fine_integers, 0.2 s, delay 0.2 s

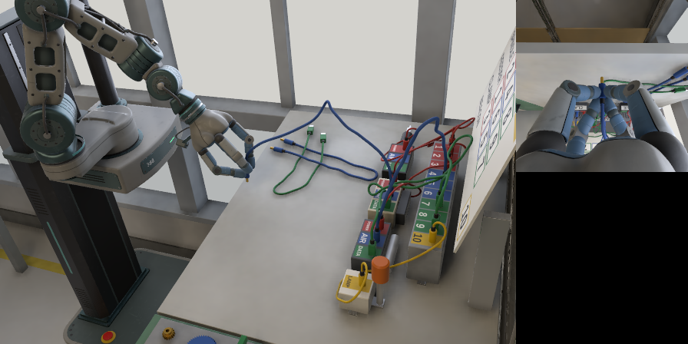R 457 -32 932, 63 0 -77, 55 71 45, 7, tips 0 -16 156, 17 0 157, 0 10 156, -10 0 156. Base. Camera 938 -900 1634, -37 72 -59, 92 38 -12
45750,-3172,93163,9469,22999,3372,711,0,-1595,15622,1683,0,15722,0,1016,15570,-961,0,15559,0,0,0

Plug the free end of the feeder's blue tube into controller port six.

48635,-3160,96655,9473,22940,3471,0,0,237,14530,-1240,0,13814,0,-1610,13756,1566,0,13748,0,0,1
